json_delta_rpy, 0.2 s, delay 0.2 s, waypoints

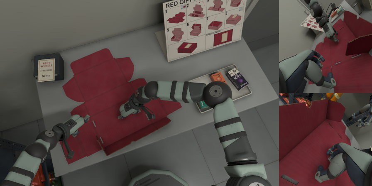R 505 -47 4, -1 -18 -98, 13 98 -17, 27, tips 13 12 91, 13 66 91, 5 37 62, -9 34 55. L 525 165 85, 4 -8 -100, -47 88 -9, 26, tips 13 -13 91, 13 -66 91, 5 -37 62, -9 -34 55. Base. Camera 239 54 1038, 31 -17 -93, -44 -90 2

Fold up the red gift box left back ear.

{"right": {"position": {"x": -3.3, "y": -4.9, "z": -13.5}, "rotation": {"roll": -1.8, "pitch": 0.7, "yaw": -0.1}, "grip": 0.41, "thumb": {"thumb_x": -0.2, "thumb_y": -0.5, "thumb_z": -0.1}, "index": {"index_x": -1.0, "index_y": 10.9, "index_z": 4.9}, "middle": {"middle_x": 0.0, "middle_y": -0.5, "middle_z": 0.2}, "ring": {"ring_x": 0.0, "ring_y": 0.0, "ring_z": 0.3}}, "left": {"position": {"x": 73.0, "y": 26.9, "z": -53.4}, "rotation": {"roll": 0.3, "pitch": 0.1, "yaw": -11.3}, "grip": 0.34, "thumb": {"thumb_x": 0.0, "thumb_y": 0.8, "thumb_z": 0.0}, "index": {"index_x": 0.2, "index_y": -0.5, "index_z": 0.2}, "middle": {"middle_x": 0.0, "middle_y": 0.0, "middle_z": 0.4}, "ring": {"ring_x": 0.0, "ring_y": 0.0, "ring_z": 0.1}}, "base": {"forward": 0.0, "left": 0.5, "turn_left": 0.0}}
